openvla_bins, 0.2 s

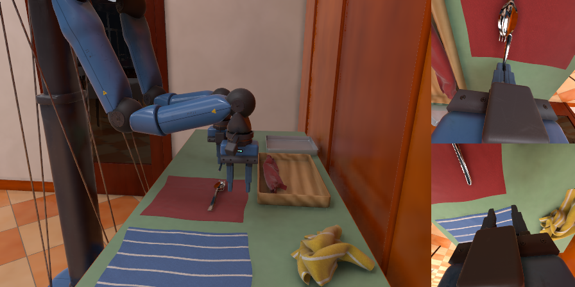R 63 114 840, 1 96 29, 99 3 -11, 36. L 23 60 1138, 1 96 29, -98 -5 19, 5. Base. Camera 468, -1 -96 -29

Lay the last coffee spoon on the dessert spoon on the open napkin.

128 128 128 128 128 128 97 124 136 101 129 129 128 13 128 128 128
